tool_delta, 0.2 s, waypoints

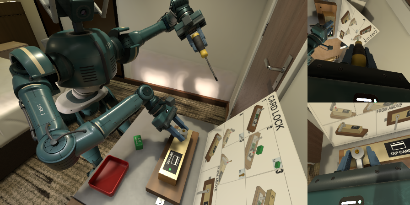R 115 438 398, 72 61 -33, -42 1 -91, 43. L 177 172 596, 34 58 -73, 80 -59 -9, 29. Base. Camera 524, 1 59 80, 100 -1 0

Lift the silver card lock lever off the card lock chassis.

R498498499501500499460 L500500500500500500471 B500500500
